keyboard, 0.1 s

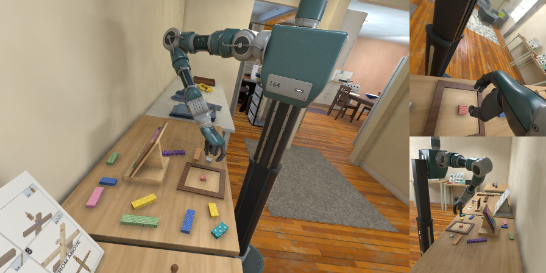R 106 440 711, -1 100 1, 85 1 -53, 41, tips 15 19 124, 24 75 125, 6 75 125, -10 39 65, -21 39 57. Base. Camera 577, 7 44 89, 99 -16 0

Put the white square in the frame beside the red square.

> d6 r2 w2 e2
